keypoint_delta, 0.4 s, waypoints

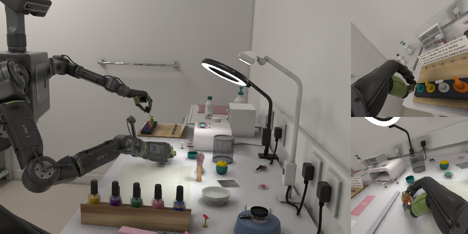R -34 437 1327, 15 58 80, 99 -14 -8, 23, tips 16 28 124, 25 68 126, 7 66 125, -10 43 56, -22 42 51. L -140 355 1846, 43 89 13, -83 45 -34, 9, tips 15 -35 124, 23 -59 125, 7 -58 125, -10 -43 56, -22 -41 51. Base. Camera 455, 1 21 98, 100 -3 0

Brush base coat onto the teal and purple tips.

R500501500514497499485501501t502529489i497480493m499488496r500500500l501499501 L497490496507496503493504497t504485495i498513495m500503499r500500500l500500500 B500500500
